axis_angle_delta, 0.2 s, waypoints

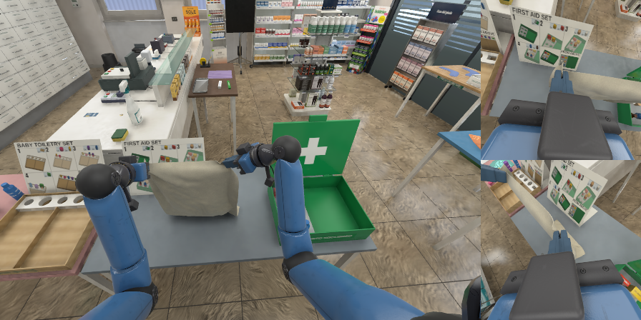R 586 -4 1197, 45 68 -58, 83 -55 0, 3. L 583 274 1197, 79 0 -62, 0 -100 0, 2. Base. Camera 113 -6 1649, 73 -6 -68, -8 -100 0

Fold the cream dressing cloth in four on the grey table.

right position: -3.2 0.1 -3.3; rotation: -0.46 0.37 -0.81 3.1; gripper: 0.4
left position: -3.1 0.1 -3.4; rotation: 0.02 1.00 0.00 4.3; gripper: 0.0
base: 0.0 0.0 0.0
